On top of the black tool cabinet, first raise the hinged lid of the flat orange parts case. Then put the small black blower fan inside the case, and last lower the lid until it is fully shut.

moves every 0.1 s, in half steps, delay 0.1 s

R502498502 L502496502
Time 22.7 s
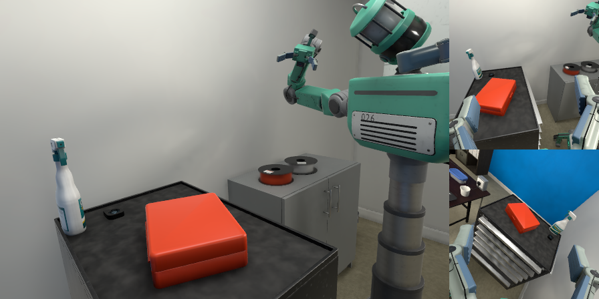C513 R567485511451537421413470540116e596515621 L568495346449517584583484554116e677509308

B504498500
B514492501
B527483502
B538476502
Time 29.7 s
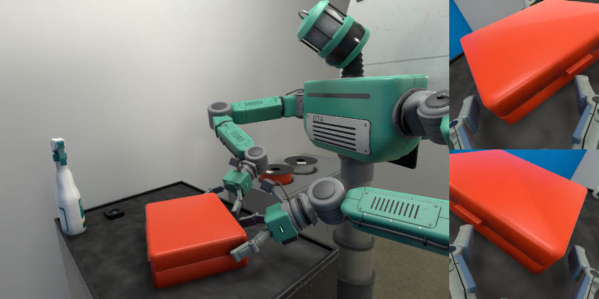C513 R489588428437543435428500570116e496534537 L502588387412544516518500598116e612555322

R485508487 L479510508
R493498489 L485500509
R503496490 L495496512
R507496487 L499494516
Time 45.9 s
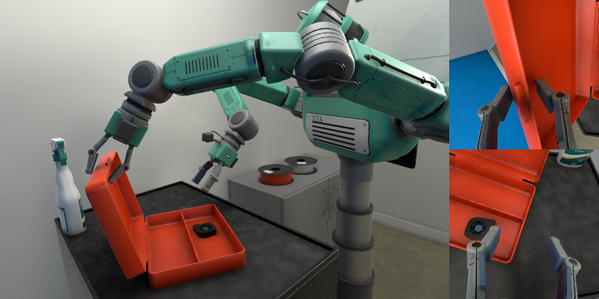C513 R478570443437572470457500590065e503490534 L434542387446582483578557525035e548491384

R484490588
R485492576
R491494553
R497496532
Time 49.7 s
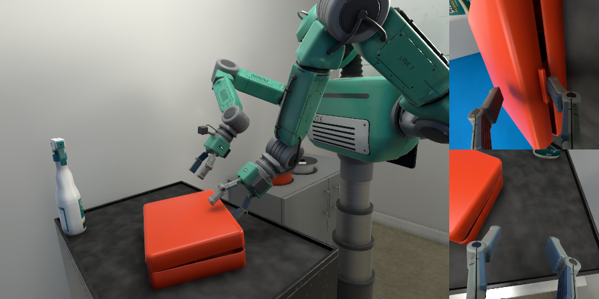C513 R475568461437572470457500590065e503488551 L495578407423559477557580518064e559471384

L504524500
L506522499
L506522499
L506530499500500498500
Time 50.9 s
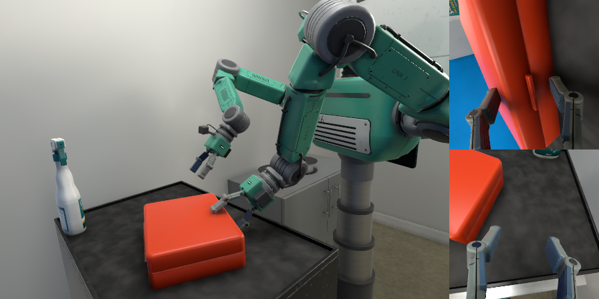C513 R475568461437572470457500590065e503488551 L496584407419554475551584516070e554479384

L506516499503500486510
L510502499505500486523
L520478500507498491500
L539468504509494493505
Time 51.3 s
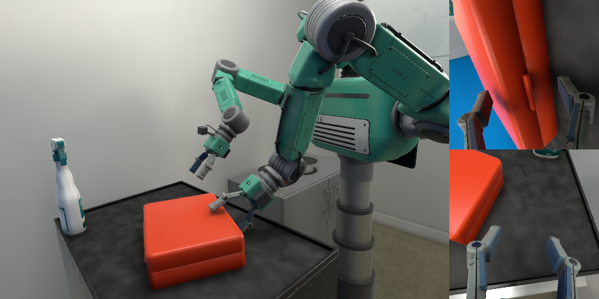C513 R474569461438572470457500590065e503488551 L497583407423559477556581519092e556476384

L540454500518486494500
L532448495526480494504
L525446490530478493500
L525448490530478493500
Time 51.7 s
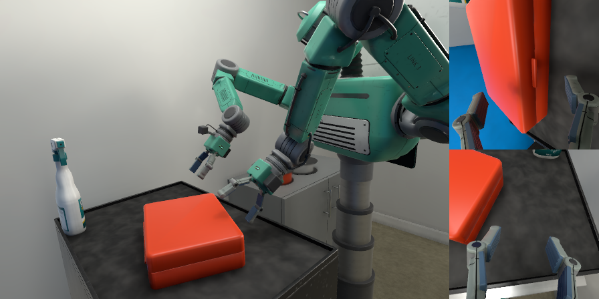C513 R475568461437572470457500590065e503488551 L504573406428566477555573539101e566467377

L521456492524482496500e546468474
L516468495516488497500
L508482497508494497500
L502492500502498500503
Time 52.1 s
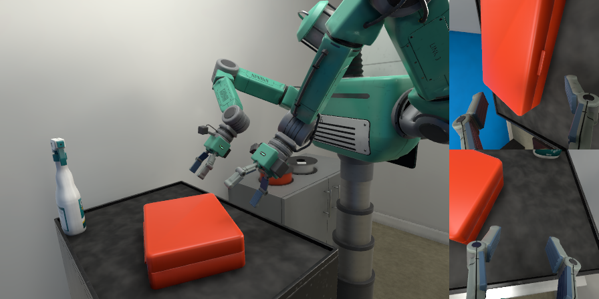C513 R475568461437572470457500590065e503488551 L508566405433571480553566554101e574461372

hold
L502498500
hold
hold
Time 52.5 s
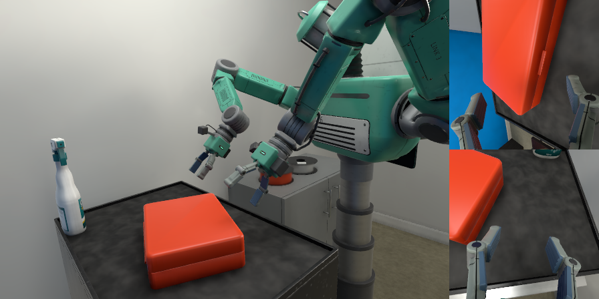C513 R475568461437572470457500590065e503488551 L507566405432571479552566554104e574461372

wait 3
L500498502
hold
hold
L502498500
hold
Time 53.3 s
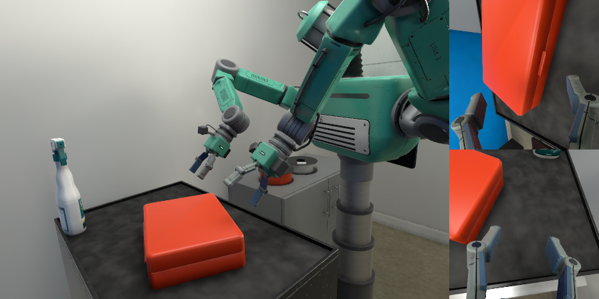C513 R475568461437572470457500590065e503488551 L507566405432571479552566554104e574462373

hold
hold
hold
hold
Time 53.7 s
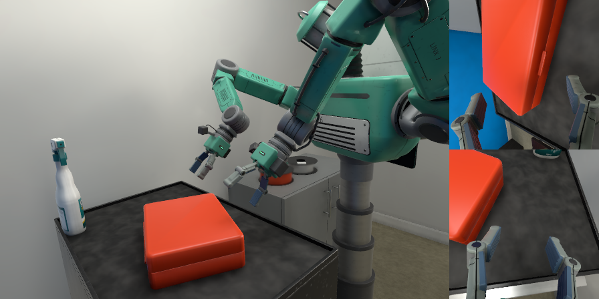C513 R475568461437572470457500590065e503488551 L507566405432571479552566554104e574462372

hold
hold
hold
hold
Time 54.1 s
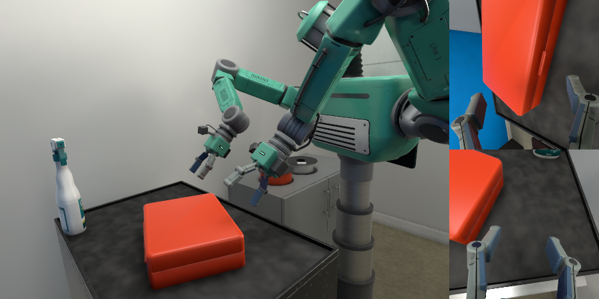C513 R475568461437572470457500590065e503488551 L507566405432571479552566554104e574462372

done
